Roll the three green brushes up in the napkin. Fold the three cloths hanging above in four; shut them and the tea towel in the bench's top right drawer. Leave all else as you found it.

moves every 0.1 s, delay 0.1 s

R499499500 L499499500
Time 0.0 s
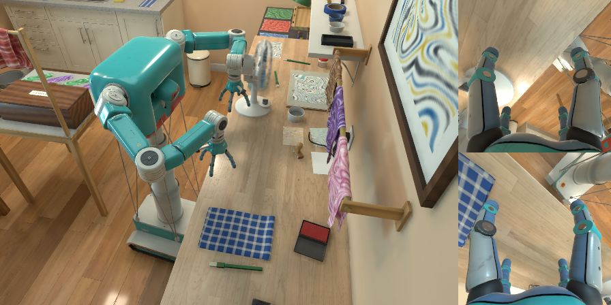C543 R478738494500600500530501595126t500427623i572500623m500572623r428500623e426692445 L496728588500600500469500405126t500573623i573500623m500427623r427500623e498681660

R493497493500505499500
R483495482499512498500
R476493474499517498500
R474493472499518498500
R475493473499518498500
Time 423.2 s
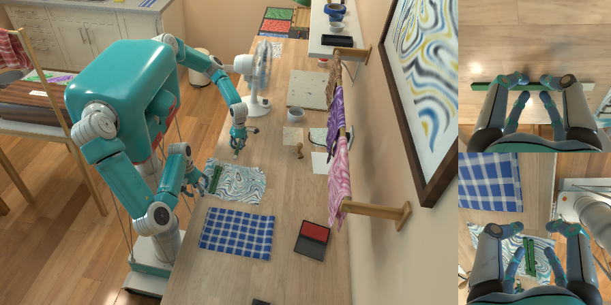C543 R459755469526597495447518583049t500469623i531500623m500531623r468500623e433707402 L500771556500600500555501416026t500520623i520500623m500480623r480500623e469698618

Lt500495500i495500500m500505500r505500500
Lt500494500i494500500m500506500r506500500
Lt500499500i495500500m500503500r501500500
Lt500498499i496500498m500505498r504500498
Lt500494496i492500495m500510495r509500495
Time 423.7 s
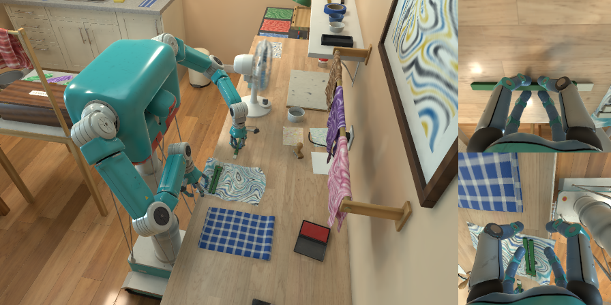C543 R459755469526597495447518583049t500469623i531500623m500531623r468500623e433707402 L500771556500600500555501416019t500516624i516500624m500484624r483500624e469698618

Lt500490495i487500493m500514493r514500493
Lt500491495m500513493
Lt500492496i489500494r512500494
Li489500494m500512494
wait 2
L499495500
L499490500
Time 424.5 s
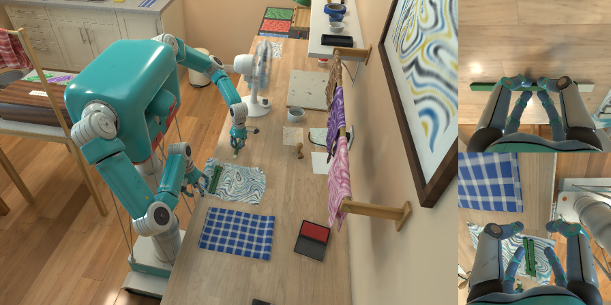C543 R459755469526597495447518583049t500469623i531500623m500531623r468500623e433707402 L500771556500600500555501416015t500514622i514500622m500485623r485500622e469698618

L498484498
L496482496
L493483491
L491486487
L488490478e502509488
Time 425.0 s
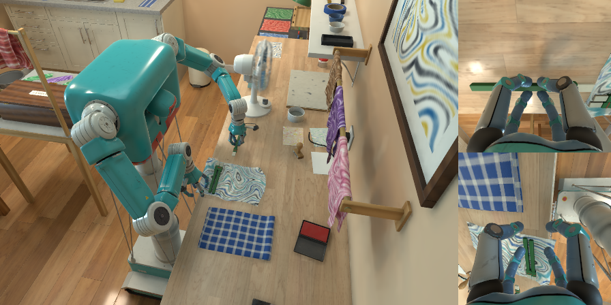C543 R459755469526597495447518583049t500469623i531500623m500531623r468500623e433707402 L499764554500600500555501416015t500514622i514500622m500485623r485500622e470696619

L485493470
L482496464500499500500
L481497461
L479499458
L479499458
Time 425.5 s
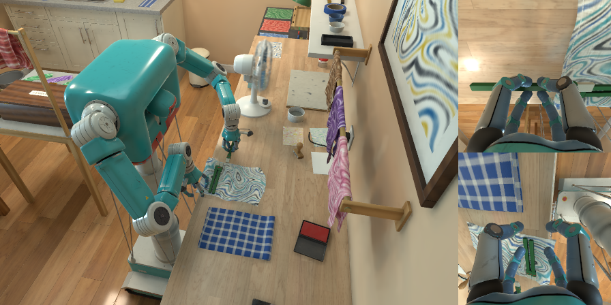C543 R459755469525597495447518583049t500469623i531500623m500531623r468500623e433707402 L491761538500600500555501417015t500514622i514500622m500485623r485500622e472702608

L479499458
L479499459
L481499462500499500500
L483500466
L486503472
